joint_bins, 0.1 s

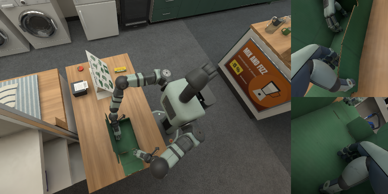R joints 99 10 26 83 -11 -15 -90, 490 -26 14, 5 1 -100, 7 100 1, 71, tips 13 -4 104, 18 79 106, 4 80 105, -11 81 102. L joints 112 12 -18 126 -55 26 -76, 377 182 50, 1 -9 -100, -76 65 -7, 43, tips 13 -11 105, 18 -67 105, 3 -67 105, -11 -68 102. Torso joints 772. Base. Camera 452 197 1197, -23 -35 -91, -93 36 9

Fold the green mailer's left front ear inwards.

128 128 128 128 128 128 128 219 128 128 128 128 128 128 128 128 128 128 128 128 127 125 129 120 130 122 131 136 128 128 128 128 128 128 128 128 128 128 128 128 128 128 128 128
